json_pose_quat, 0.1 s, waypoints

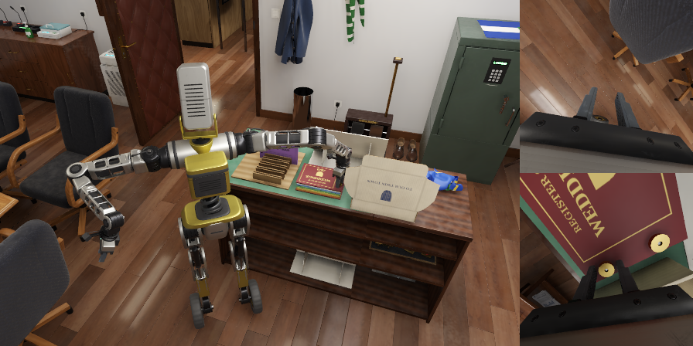R 24 -691 877, 0 0 -100, 62 -79 0, 36. L -210 485 971, 5 46 -89, 99 8 9, 33. Base. Camera -1320 79 2170, 76 -19 -63, -26 -97 -2
{"right": {"position": [0.024, -0.691, 0.877], "rotation": [0.002, 0.945, 0.327, 0.001], "gripper": 0.036}, "left": {"position": [-0.210, 0.485, 0.971], "rotation": [0.142, -0.651, -0.720, -0.193], "gripper": 0.033}, "base": [0.000, 0.000, 0.000]}

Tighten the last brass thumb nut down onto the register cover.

{"right": {"position": [0.025, -0.691, 0.878], "rotation": [0.001, 0.947, 0.321, 0.001]}, "left": {"rotation": [0.140, -0.648, -0.723, -0.193]}, "base": [-0.001, 0.000, -0.001]}
